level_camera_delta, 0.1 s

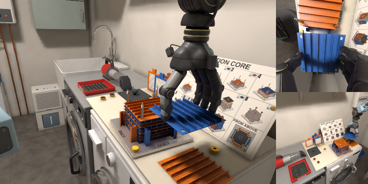R 143 213 454, 1 100 1, 89 -2 46, 114, tips 0 -71 176, 30 67 178, 0 67 178, -30 67 178. Base. Camera 402, 1 36 93, 100 -3 0

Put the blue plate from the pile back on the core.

R481475533500502500485t500517501i500490501m500491501r500491501 B500500500
